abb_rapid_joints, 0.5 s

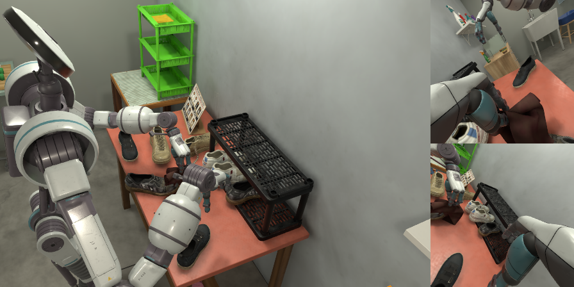R joints 13 48 2 132 53 -78 -1, 527 -301 343, 15 -2 -99, 84 53 12, 108, tips 21 -6 153, 30 122 155, 6 122 154. L joints 31 39 -35 108 75 -64 -43, 553 81 173, 5 -18 -98, -21 96 -19, 1, tips 19 -39 153, 32 -61 155, 6 -60 154. Torso joints 562. Base. Camera -20 -1189 1399, 40 69 -61, 88 -46 7
T_ROB_R: MoveAbsJ [12.8,47.6,1.8,132.0,53.3,-77.9,-0.6], vmax, fine, tool0;
T_ROB_R: g_MoveTo 107.7;
T_ROB_R: Set_thumb [21.4,-6.2,153.1];
T_ROB_R: Set_index [29.8,122.2,154.6];
T_ROB_R: Set_middle [6.0,121.8,154.5];
T_ROB_L: MoveAbsJ [30.6,38.5,-35.0,107.9,75.1,-63.8,-42.6], vmax, fine, tool0;
T_ROB_L: g_MoveTo 1.2;
T_ROB_L: Set_thumb [19.4,-38.9,153.0];
T_ROB_L: Set_index [32.0,-61.0,154.5];
T_ROB_L: Set_middle [6.4,-59.8,154.1];
Set_torso [561.6];
Set_base [0.0,0.0,0.0];

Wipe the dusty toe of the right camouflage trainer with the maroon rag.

T_ROB_R: MoveAbsJ [20.5,40.1,-16.3,137.9,39.5,-83.9,4.0], vmax, fine, tool0;
T_ROB_R: g_MoveTo 108.4;
T_ROB_R: Set_thumb [21.6,-6.7,153.1];
T_ROB_R: Set_index [29.9,121.7,154.8];
T_ROB_R: Set_middle [6.0,122.0,154.4];
T_ROB_L: MoveAbsJ [35.6,39.3,-35.3,99.6,94.7,-77.6,-67.6], vmax, fine, tool0;
T_ROB_L: g_MoveTo 0.0;
T_ROB_L: Set_thumb [23.4,-64.0,144.8];
T_ROB_L: Set_index [28.7,-44.8,147.2];
T_ROB_L: Set_middle [7.0,-53.0,150.3];
Set_base [0.1,0.0,0.0];
